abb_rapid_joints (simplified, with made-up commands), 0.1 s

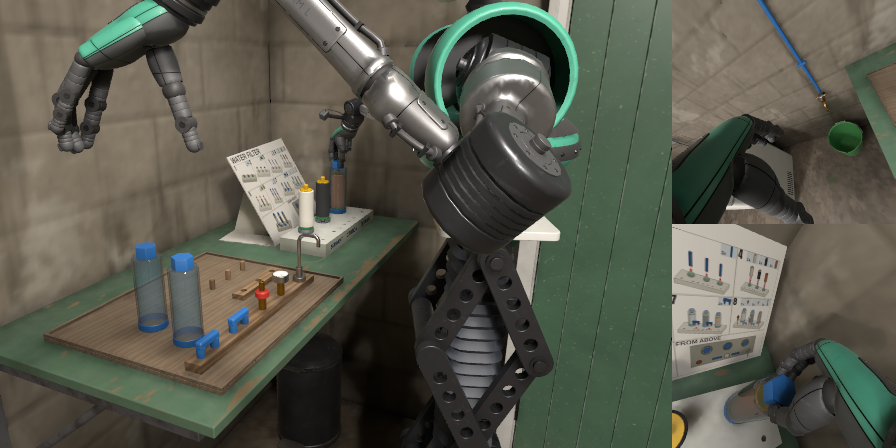R joints -7 51 45 73 27 -70 22, 297 -780 214, 0 0 -100, 45 -89 0, 32, tips 15 25 124, 24 72 125, 7 71 125, -10 40 59, -21 40 53. L joints 21 70 16 112 72 -96 15, 418 426 462, 0 0 -100, -100 0 0, 96, tips 15 12 123, 21 -106 124, 4 -106 125, -13 -107 122, -28 -104 102. Torso joints 433. Base. Camera 173 944 542, 7 -95 -30, -100 -8 1
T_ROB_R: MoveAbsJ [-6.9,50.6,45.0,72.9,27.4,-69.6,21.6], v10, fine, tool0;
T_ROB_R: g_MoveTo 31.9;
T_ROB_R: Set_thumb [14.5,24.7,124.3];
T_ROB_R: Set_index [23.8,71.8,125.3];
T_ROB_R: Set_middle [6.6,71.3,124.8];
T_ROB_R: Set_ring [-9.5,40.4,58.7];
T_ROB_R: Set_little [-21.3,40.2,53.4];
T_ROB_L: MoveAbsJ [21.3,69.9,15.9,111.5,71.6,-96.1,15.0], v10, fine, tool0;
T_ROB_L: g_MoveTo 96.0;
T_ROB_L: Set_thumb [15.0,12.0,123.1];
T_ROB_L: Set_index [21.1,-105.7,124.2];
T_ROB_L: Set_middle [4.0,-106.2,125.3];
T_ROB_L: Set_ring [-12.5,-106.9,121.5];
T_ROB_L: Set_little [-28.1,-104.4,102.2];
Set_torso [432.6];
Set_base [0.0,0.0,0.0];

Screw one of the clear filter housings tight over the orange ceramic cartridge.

T_ROB_R: MoveAbsJ [-5.0,50.5,42.9,73.1,22.3,-71.8,29.6], v100, fine, tool0;
T_ROB_R: g_MoveTo 17.3;
T_ROB_R: Set_thumb [14.9,44.1,119.2];
T_ROB_R: Set_index [22.8,62.6,123.3];
T_ROB_R: Set_middle [6.0,62.7,122.1];
T_ROB_R: Set_ring [-9.6,41.0,57.5];
T_ROB_R: Set_little [-21.1,40.6,52.7];
